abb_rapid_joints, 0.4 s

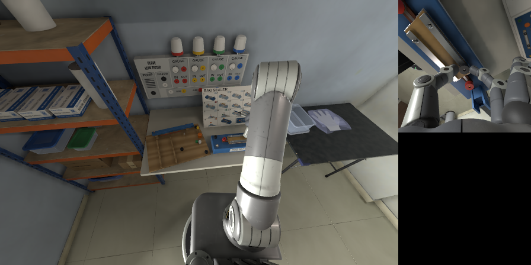R joints 3 39 -18 101 4 50 -11, 592 -163 947, 0 0 -100, 85 -53 0, 23, tips 0 -25 175, 30 110 169, 0 21 178, -30 112 168. Torso joints 821. Base. Camera 15 158 1683, 61 1 -79, 2 -100 0
MoveAbsJ [2.9,38.6,-18.4,101.2,3.8,49.9,-11.3], vmax, fine, tool0;
g_MoveTo 22.9;
Set_thumb [0.0,-25.0,175.4];
Set_index [30.3,110.2,168.8];
Set_middle [0.0,21.3,177.8];
Set_ring [-30.3,111.9,167.6];
Set_torso [820.7];
Set_base [0.0,0.0,0.0];

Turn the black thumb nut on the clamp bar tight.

MoveAbsJ [13.2,37.4,-5.0,101.1,-8.0,48.6,-52.8], vmax, fine, tool0;
g_MoveTo 28.0;
Set_thumb [0.0,-26.5,175.4];
Set_index [30.3,116.8,163.7];
Set_middle [0.0,24.8,177.7];
Set_ring [-30.3,118.2,162.6];
